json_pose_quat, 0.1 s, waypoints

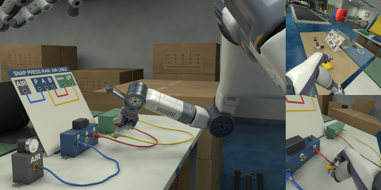R 548 -208 70, 37 12 -92, 27 -96 -1, 6, tips 15 29 124, 16 56 125, 6 44 65, -10 42 57, -22 41 52. L 320 491 444, 69 -26 -68, -27 -96 9, 96, tips 15 12 123, 21 -106 124, 4 -106 125, -13 -107 122, -28 -104 102. Base. Camera 59 804 387, 35 -93 -14, -94 -35 0
{"right": {"position": [0.548, -0.208, 0.070], "rotation": [0.034, -0.971, -0.133, -0.198], "gripper": 0.006, "thumb": [0.015, 0.029, 0.124], "index": [0.016, 0.056, 0.125], "middle": [0.006, 0.044, 0.065], "ring": [-0.010, 0.042, 0.057], "little": [-0.022, 0.041, 0.052]}, "left": {"position": [0.320, 0.491, 0.444], "rotation": [0.098, 0.909, -0.109, 0.389], "gripper": 0.096, "thumb": [0.015, 0.012, 0.123], "index": [0.021, -0.106, 0.124], "middle": [0.004, -0.106, 0.125], "ring": [-0.013, -0.107, 0.122], "little": [-0.028, -0.104, 0.102]}, "base": [0.000, 0.000, 0.000]}

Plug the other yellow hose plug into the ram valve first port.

{"right": {"position": [0.582, -0.182, 0.062], "rotation": [0.008, -0.979, -0.010, -0.201], "gripper": 0.000, "thumb": [0.016, 0.034, 0.123], "index": [0.017, 0.051, 0.124], "middle": [0.006, 0.045, 0.065], "ring": [-0.010, 0.043, 0.056], "little": [-0.021, 0.041, 0.052]}, "base": [0.000, -0.001, 0.000]}
